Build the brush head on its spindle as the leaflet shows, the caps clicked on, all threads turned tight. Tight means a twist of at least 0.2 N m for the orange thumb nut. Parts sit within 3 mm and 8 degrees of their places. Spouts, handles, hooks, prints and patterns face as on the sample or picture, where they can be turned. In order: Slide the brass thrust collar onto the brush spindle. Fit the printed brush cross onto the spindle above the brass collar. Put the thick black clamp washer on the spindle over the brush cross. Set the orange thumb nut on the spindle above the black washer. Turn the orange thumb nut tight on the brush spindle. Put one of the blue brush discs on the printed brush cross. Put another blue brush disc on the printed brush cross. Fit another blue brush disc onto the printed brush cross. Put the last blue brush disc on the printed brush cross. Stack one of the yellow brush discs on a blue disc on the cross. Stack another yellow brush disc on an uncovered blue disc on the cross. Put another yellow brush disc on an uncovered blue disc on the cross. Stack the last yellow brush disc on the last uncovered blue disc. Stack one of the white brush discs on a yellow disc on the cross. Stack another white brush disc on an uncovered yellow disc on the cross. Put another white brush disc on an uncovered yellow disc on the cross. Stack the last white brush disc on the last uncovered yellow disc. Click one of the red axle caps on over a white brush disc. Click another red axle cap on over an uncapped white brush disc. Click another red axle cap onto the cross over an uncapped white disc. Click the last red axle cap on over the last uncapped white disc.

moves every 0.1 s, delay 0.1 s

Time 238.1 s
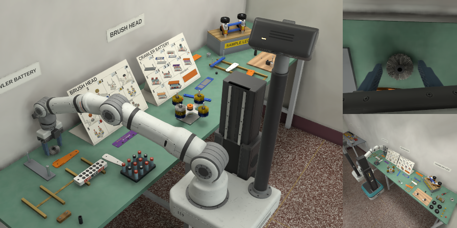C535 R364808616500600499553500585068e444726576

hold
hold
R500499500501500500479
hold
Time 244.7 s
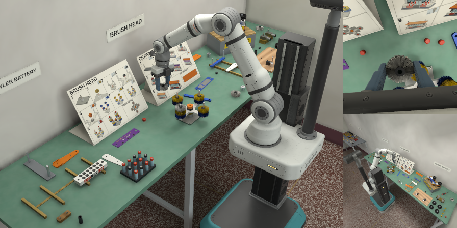C535 R489776696500600500576500565050e553671652

R542498494500507500500
R531506496500505500500
R518511498
R508510499
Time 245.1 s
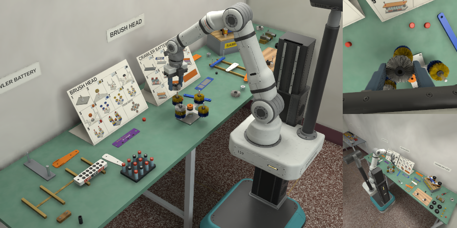C535 R504776694499600500581501558050e563664648

R503504499500500499500
R500500500
hold
hold
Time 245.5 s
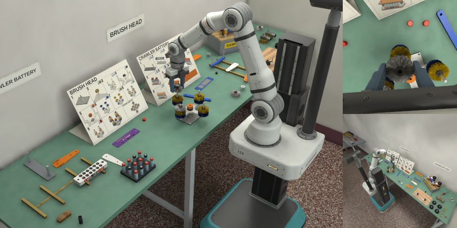C535 R505778694500600500581500558050e563664649

hold
R500504500
R500508500
R501509500
R501507500
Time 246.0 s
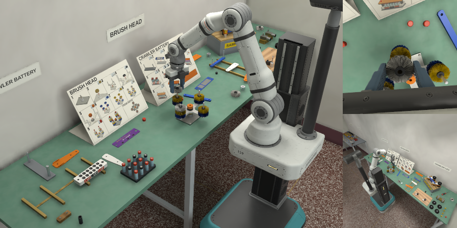C535 R505779694500600500581500558050e563665649

R500505500
hold
hold
hold
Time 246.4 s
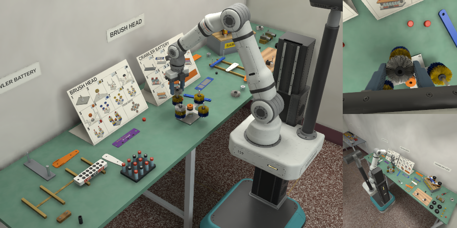C535 R505782694500600500581500558050e562665650

R500507500
R500514500
R500516500
R500512500
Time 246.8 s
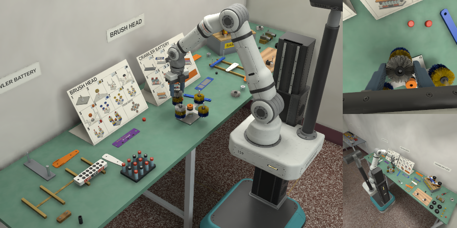C535 R505785694500600500581500558050e561666651

R500507499
hold
hold
R500500500500500500513
hold
